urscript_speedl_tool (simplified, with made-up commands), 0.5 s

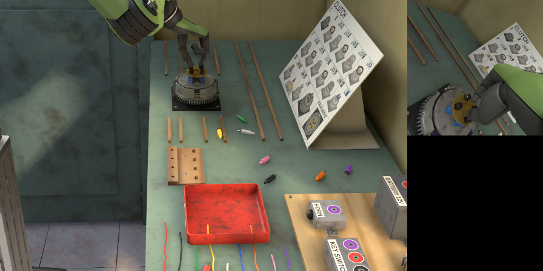R -1 693 1516, 13 98 -17, 92 -5 40, 5, tips 15 32 124, 16 62 125, 7 43 73, -10 40 66. Base. Camera 814, 2 53 85, 100 -3 0

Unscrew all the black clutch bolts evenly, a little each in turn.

speedl(in_tool([0.016, 0.032, 0.000, 0.26, 0.32, 1.97]), a=5)
rq_move(240)
set_thumb([0.000, 0.000, 0.000])
set_index([0.000, 0.000, 0.000])
set_middle([0.000, 0.000, 0.000])
set_ring([0.000, 0.000, 0.000])
set_base([0.000, 0.000, 0.000])
